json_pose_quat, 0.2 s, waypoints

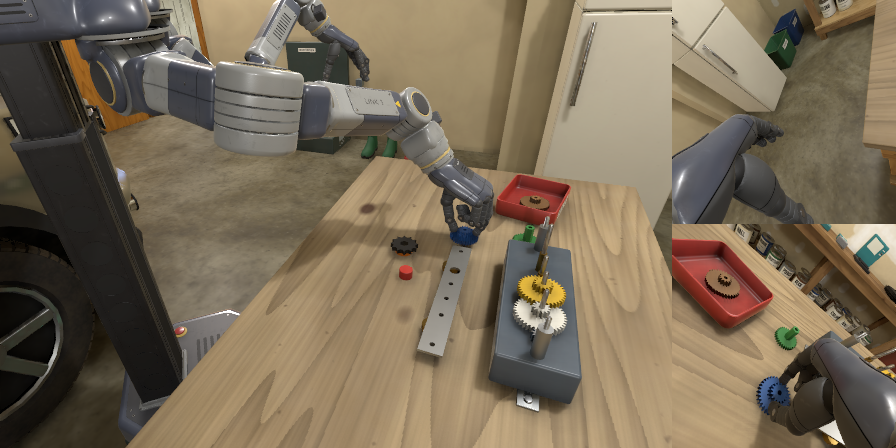R 576 -402 23, 2 -2 -100, 74 -67 3, 13, tips 15 27 124, 15 67 125, 6 43 74, -10 41 66, -22 39 59. L 542 133 187, 0 0 -100, -100 0 0, 96, tips 15 12 123, 21 -106 124, 4 -106 125, -13 -107 122, -28 -104 102. Base. Camera 174 -912 429, 25 81 -53, 95 -32 -5
{"right": {"position": [0.576, -0.402, 0.023], "rotation": [0.011, 0.915, 0.404, 0.006], "gripper": 0.013, "thumb": [0.015, 0.027, 0.124], "index": [0.015, 0.067, 0.125], "middle": [0.006, 0.043, 0.074], "ring": [-0.010, 0.041, 0.066], "little": [-0.022, 0.039, 0.059]}, "left": {"position": [0.542, 0.133, 0.187], "rotation": [0.000, 0.707, -0.707, -0.002], "gripper": 0.096, "thumb": [0.015, 0.012, 0.123], "index": [0.021, -0.106, 0.124], "middle": [0.004, -0.106, 0.125], "ring": [-0.013, -0.107, 0.122], "little": [-0.028, -0.104, 0.102]}, "base": [0.000, 0.000, 0.000]}

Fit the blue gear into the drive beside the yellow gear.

{"right": {"position": [0.577, -0.402, 0.022], "thumb": [0.015, 0.028, 0.124], "ring": [-0.010, 0.040, 0.066], "little": [-0.021, 0.039, 0.059]}, "left": {"position": [0.542, 0.133, 0.186]}}
